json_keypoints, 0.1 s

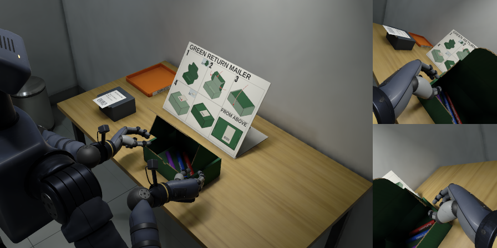R 473 -217 102, 83 45 -32, 47 -88 -2, 10, tips 15 29 124, 15 65 125, 7 43 73, -10 40 65, -22 39 59. L 480 7 104, 77 -55 -32, -58 -81 -2, 24, tips 15 -29 124, 23 -64 125, 5 -72 126, -10 -41 65, -22 -40 58. Base. Camera -173 -785 963, 58 54 -61, 68 -73 1
{"right": {"points": [373.7, -271.7, 140.7, 466.3, -204.0, 102.4, 480.6, -230.6, 101.9], "thumb": [15.1, 29.0, 124.4], "index": [15.3, 65.0, 125.3], "middle": [6.5, 43.2, 73.4], "ring": [-9.7, 40.2, 65.0], "little": [-21.7, 39.0, 58.6]}, "left": {"points": [387.2, 72.9, 142.5, 467.1, -10.6, 103.4, 492.8, 25.3, 104.1], "thumb": [14.8, -28.8, 124.4], "index": [23.3, -64.2, 125.1], "middle": [5.0, -71.7, 126.0], "ring": [-9.7, -40.8, 64.9], "little": [-21.7, -39.8, 58.2]}, "base": [0.0, 0.0, 0.000]}

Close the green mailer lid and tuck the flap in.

{"right": {"points": [396.5, -323.4, 161.7, 468.9, -234.2, 116.0, 502.0, -282.9, 111.6], "thumb": [15.1, 7.0, 124.4], "index": [15.3, 86.6, 125.3], "middle": [6.5, 43.3, 73.7], "ring": [-9.8, 40.0, 65.5], "little": [-21.1, 39.0, 59.4]}, "left": {"points": [376.0, 53.4, 189.0, 447.9, -32.2, 138.9, 480.0, 5.7, 145.2], "thumb": [14.9, -24.7, 124.4], "index": [23.8, -68.6, 125.7], "middle": [6.1, -70.1, 125.0], "ring": [-9.7, -40.8, 65.0], "little": [-21.6, -39.9, 59.1]}, "base": [-0.2, 0.0, 0.000]}
